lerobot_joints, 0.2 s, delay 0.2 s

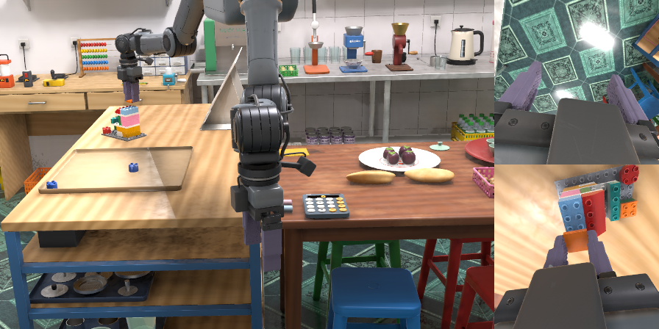R joints 10 34 71 54 -34 -89 -72, 235 -782 1001, 0 0 -100, 53 -85 0, 31. L joints 6 22 67 81 12 -104 -80, 203 737 1051, 0 0 -100, 0 -100 0, 94. Torso joints 662. Base. Camera 494 1680 1527, -26 -91 -31, -96 29 -3
{"right_j1.pos": 10.3, "right_j2.pos": 33.7, "right_j3.pos": 70.7, "right_j4.pos": 54.2, "right_j5.pos": -33.7, "right_j6.pos": -89.0, "right_j7.pos": -72.0, "right_grip.pos": 33, "left_j1.pos": 6.2, "left_j2.pos": 22.0, "left_j3.pos": 66.7, "left_j4.pos": 80.9, "left_j5.pos": 11.8, "left_j6.pos": -103.8, "left_j7.pos": -80.0, "left_grip.pos": 100, "t1.pos": 662.4, "forward.pos": 0.0, "left.pos": 0.0, "turn_left.pos": 0.0}

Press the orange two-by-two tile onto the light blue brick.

{"right_j1.pos": 10.0, "right_j2.pos": 33.2, "right_j3.pos": 70.4, "right_j4.pos": 53.6, "right_j5.pos": -32.2, "right_j6.pos": -87.2, "right_j7.pos": -73.2, "right_grip.pos": 0, "left_j1.pos": 6.2, "left_j2.pos": 22.1, "left_j3.pos": 66.7, "left_j4.pos": 80.9, "left_j5.pos": 11.8, "left_j6.pos": -103.9, "left_j7.pos": -80.0, "left_grip.pos": 100, "t1.pos": 662.0, "forward.pos": 0.0, "left.pos": -0.1, "turn_left.pos": 0.0}
